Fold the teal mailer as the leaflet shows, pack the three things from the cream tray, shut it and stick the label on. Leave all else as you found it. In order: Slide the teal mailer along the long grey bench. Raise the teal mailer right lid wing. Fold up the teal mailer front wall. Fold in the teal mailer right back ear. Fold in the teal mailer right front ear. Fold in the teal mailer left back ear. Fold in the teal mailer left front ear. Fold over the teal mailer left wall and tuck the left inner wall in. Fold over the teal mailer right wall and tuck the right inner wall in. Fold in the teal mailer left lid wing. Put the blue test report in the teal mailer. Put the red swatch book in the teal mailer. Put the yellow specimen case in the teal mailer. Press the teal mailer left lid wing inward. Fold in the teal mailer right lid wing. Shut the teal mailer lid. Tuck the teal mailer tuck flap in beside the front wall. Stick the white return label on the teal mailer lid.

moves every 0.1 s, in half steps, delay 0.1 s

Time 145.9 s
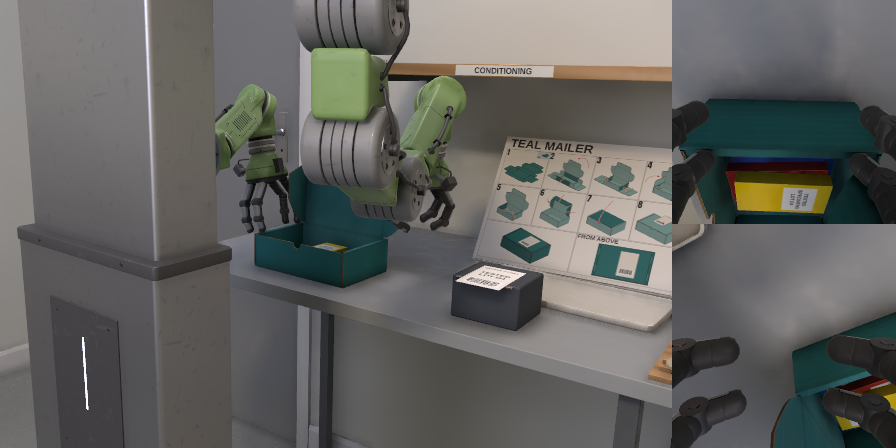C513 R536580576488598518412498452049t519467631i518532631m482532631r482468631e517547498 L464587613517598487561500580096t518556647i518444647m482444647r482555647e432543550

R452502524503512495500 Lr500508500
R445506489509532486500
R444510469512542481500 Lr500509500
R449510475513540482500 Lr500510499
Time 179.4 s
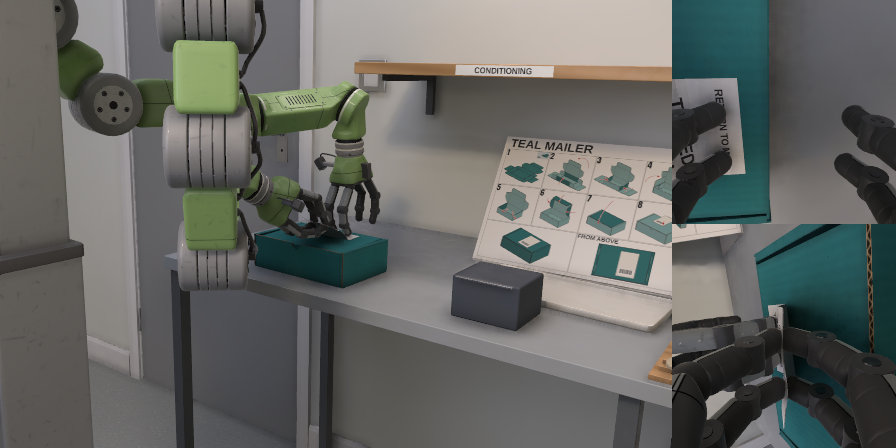C513 R489580582566550556462587467000t518493646i518505646m482506646r482494645e457568473 L508585605508599510561487579074t518544647i518455646m482456646r482544647e438520557

R502496501t500501500i500499500m500499500r500501500
Rt500499500i500501500m500501500r500499500 Li500502501m500499501
R502498501t500498500i500501500m500502500r500498500
R503500502t500498499i500502499m500502499r500498499
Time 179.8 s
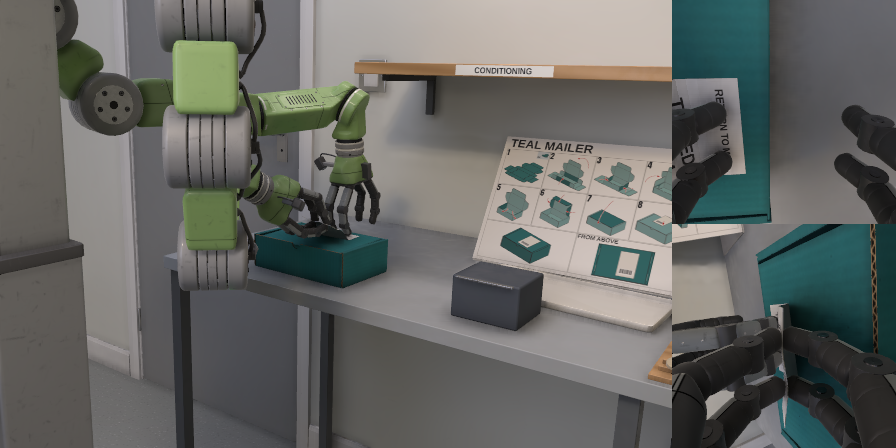C513 R489580582566550556462587467000t518492647i518506647m482507647r482493646e457568473 L508585605508599510561487579073t518544647i518455646m482456646r482544647e438520558

Rt500497500i500503500m500503500r500497500
R502500501t500492500i500511500m500510500r500491501 Li500502502m500498502
Rt500492500i500511500m500513500r500491501
Rm500513500r500492501
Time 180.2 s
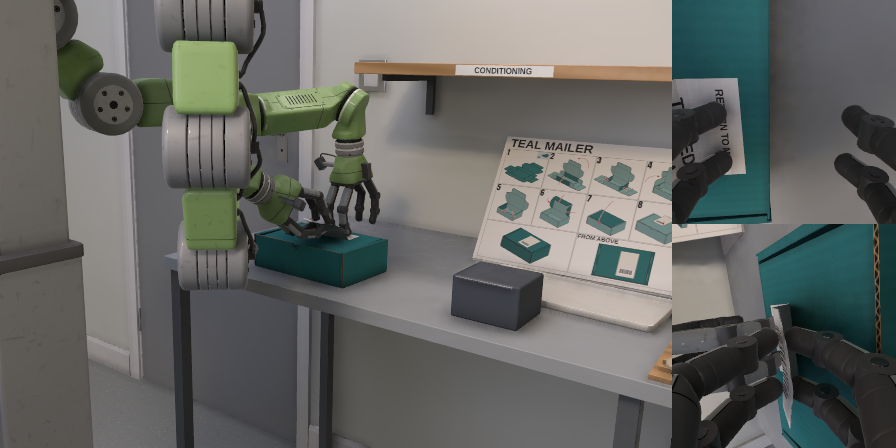C513 R490580582566550556462587467006t518488647i518510646m482510646r482490646e457568473 L508585605508599510561487579073t518544647i518455646m482456646r482544647e438520558

Rt500497500m500510500
Rm500507500
hold
R494500494m500502501r500499500 Lm500498500
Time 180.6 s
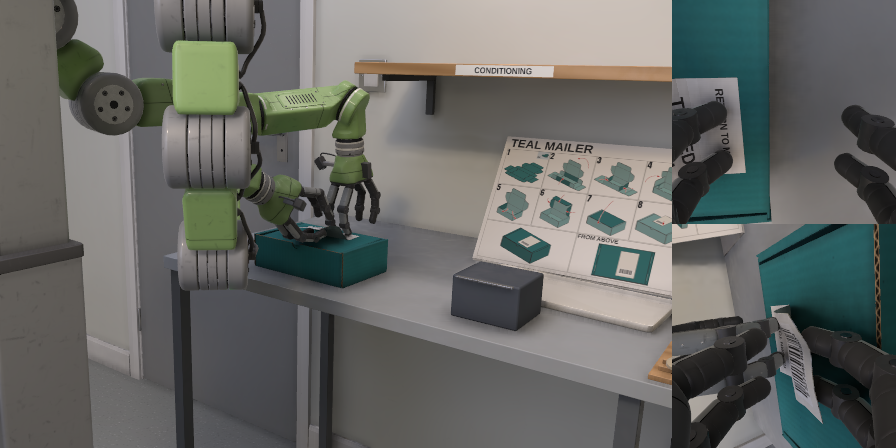C513 R490580582566550556462587467021t518482646i518519646m482522646r482482646e457568473 L508584605508599510561487578073t518544647i518455647m482456647r482544647e438520558

R484498483m500500501 Li500502500
R473496467m500499501
R464492455m500495500
R459488444m500495500
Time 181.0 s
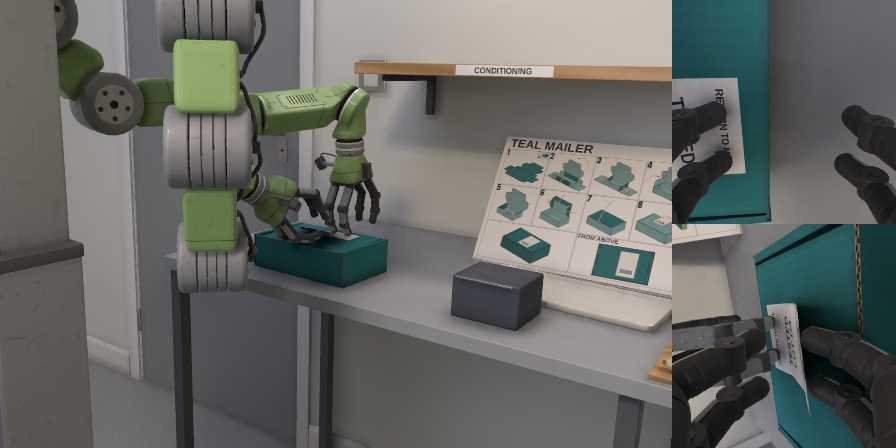C513 R487579579566550556462587467021t518482647i518519646m482524647r482482647e457568470 L508585605507599510561488579073t518544647i518455647m482456647r482544647e438520558

R455484440 Li500503501m500497501
R464486452
R481492477m500499500
hold
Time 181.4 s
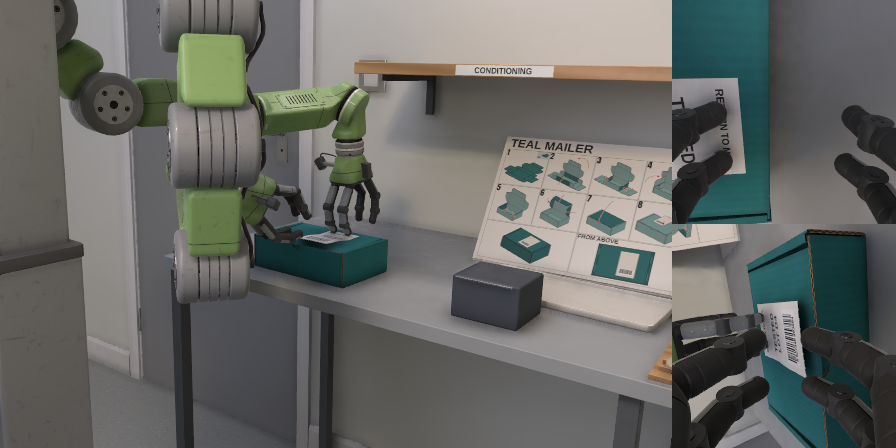C513 R478577568566550556462587467021t518482647i518519646m482519647r482482647e458568462 L508585605508599510561487579073t518544647i518455647m482456647r482544647e438520558

R500500500
hold
R513496487t500494500i500506500m500505500r500494500
R536488468t500488500i500511500m500511500r500489500
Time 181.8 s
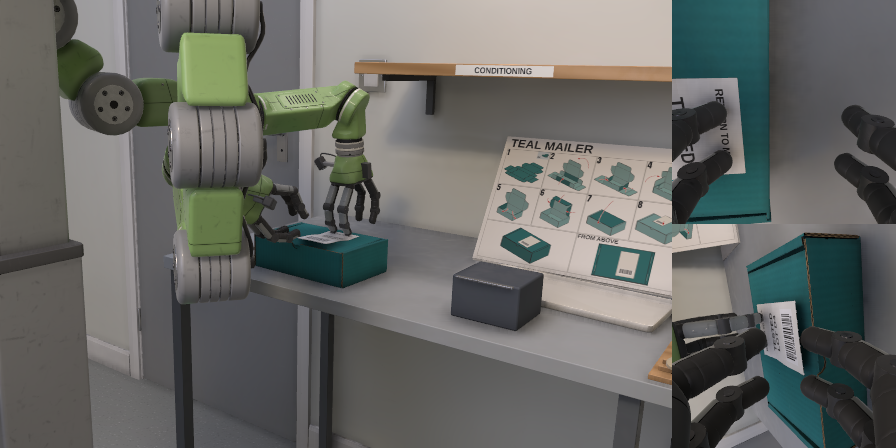C513 R478576567566550556462587467021t518482647i518519646m482519647r482482647e458568462 L508585605508599510561487579073t518544647i518455647m482456647r482544647e438520558

R555482452t500484500i500516500m500516500r500484500 L497508498m500496500
R561480446t500483500i500518500m500518500r500482500 L497494498i500503500
R560480445t500482500i500519500m500519500r500481500 L492486490
R557480446t500487500i500514500m500515500r500485500 L481486477i500501500m500499500
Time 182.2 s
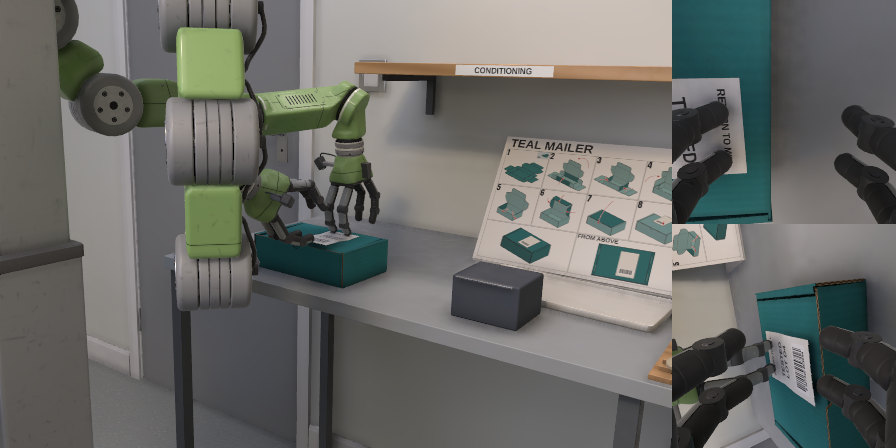C513 R487573559566550556462586467051t518466647i518533646m482533647r482467647e460568453 L507584605507599510561488579072t518544647i518457647m482455647r482544647e438520557

R554480446501502498500i500509500r500491500 L469492462i500498500m500502500
R554480446 L464496459
R541484460 L473508467
R521492480 L486526484
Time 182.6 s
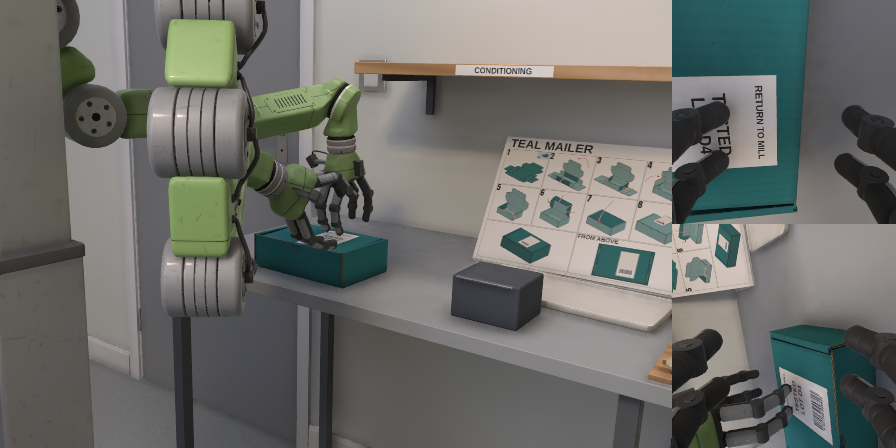C513 R499570548566550556462586467078t518453647i518547647m482547647r482453647e459566441 L503583599509599511560486578072t518544647i518457647m482454647r482544647e432525552

L497530498m500501500
L499518502
L497508501
L497492501m500502501
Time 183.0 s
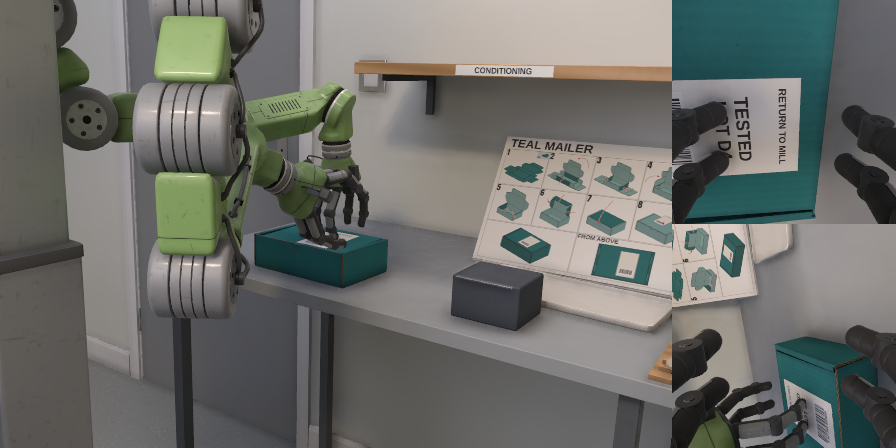C513 R502568545566550556462587468078t518453647i518547647m482548647r482453647e458565439 L501585597508599511560486578073t518544647i518456646m482454646r482544647e430527551

R500500500 L486484484
L465484457
L457500448
L473520467
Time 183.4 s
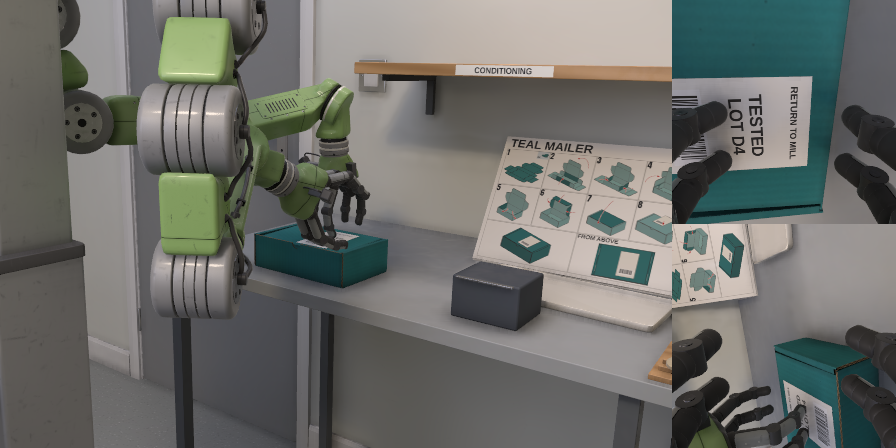C513 R503569546566550556462587467078t518453647i518547647m482548647r482453647e458565439 L499583594508599511560486579073t518544647i518456647m482456647r482544647e427528548

L492526490
L502518501
L501496503
L500462500500500500500
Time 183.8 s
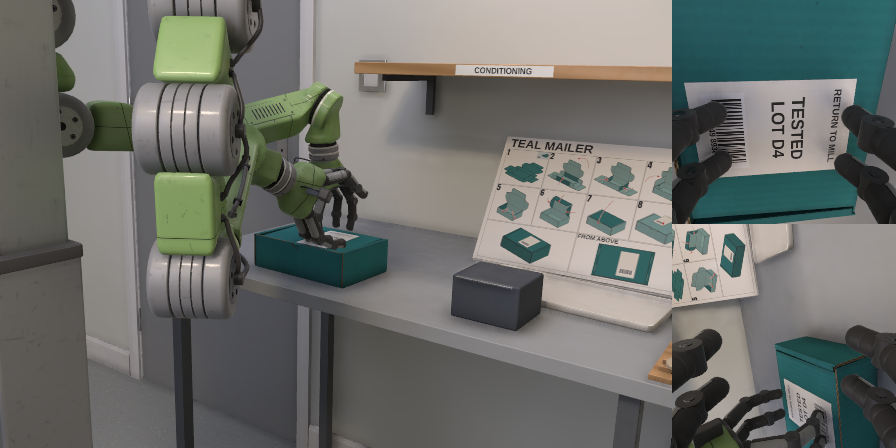C513 R502568545567550556462587468078t518453647i518547647m482548647r482453647e458565439 L495585590509599511561486578073t518544647i518455646m482456646r482544647e424531545

L479444515499500497500m500499500
L439456538493500496500
L408480558489500495500
L398490567486502496500
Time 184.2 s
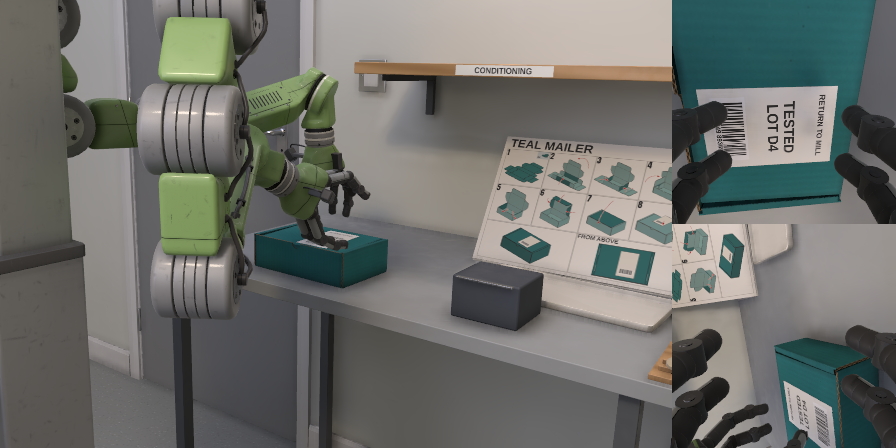C513 R503569546566550556462587468078t518453647i518547647m482548647r482453647e458565439 L491578593509599509561487579073t518544647i518456647m482456647r482544647e420529546

L401492566486502496500e455488531
L403492567486500496500e458484530
Re499498497 L404492565486500496500e461482533
L403494562486500496500
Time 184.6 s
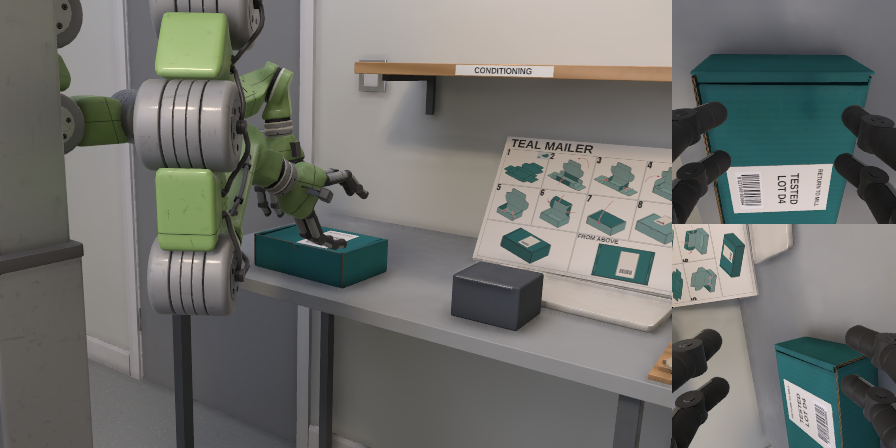C513 R502569546566550556462587468078t518453647i518547647m482548647r482453647e458564438 L470576607513599499561493579073t518544647i518456647m482455647r482544647e410527552

L403490562488502497500
L406488562488502497500
L426492548489500498500
L462496524
